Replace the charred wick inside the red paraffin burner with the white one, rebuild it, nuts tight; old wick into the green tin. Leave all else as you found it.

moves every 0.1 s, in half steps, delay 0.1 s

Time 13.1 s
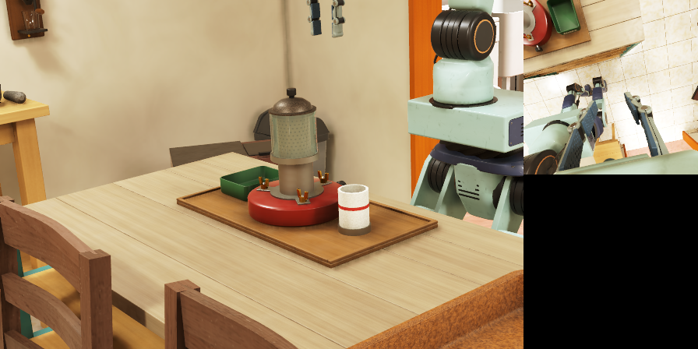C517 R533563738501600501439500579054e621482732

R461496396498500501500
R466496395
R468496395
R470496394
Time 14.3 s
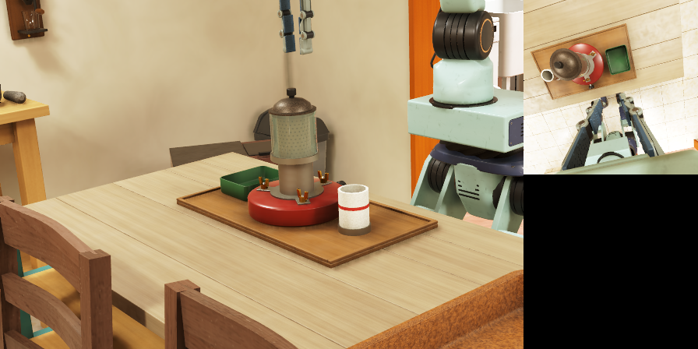C517 R514561668501600501439500579040e595479702

R489500391
R491500394e475518434
R495500402e481520437
R496500422
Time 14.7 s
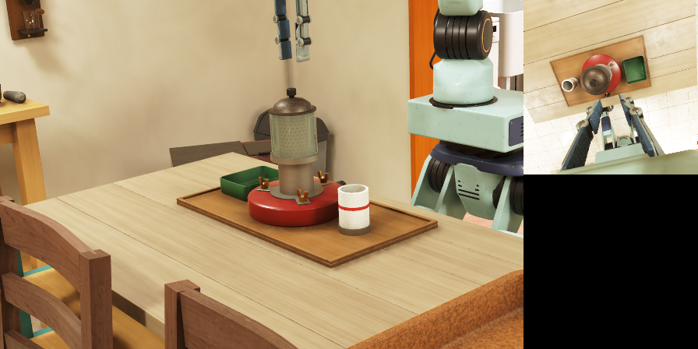C517 R511560645501600501439500579040e589483688

R496500449
R498498476
R499500493
hold
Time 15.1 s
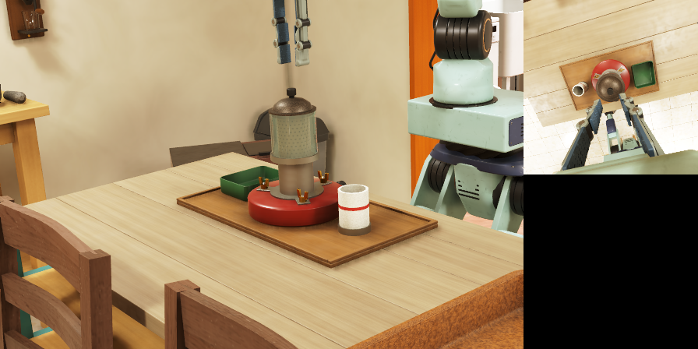C517 R510560635500600501439500579040e586486680

hold
R496510498500502500500
R492524497
R492542497500502500500
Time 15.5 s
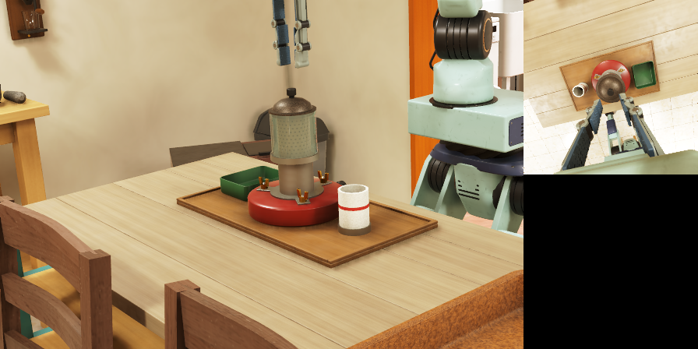C517 R510562635500600500440500580040e586486680

R493554498
R496556498
R499550498
R500530500
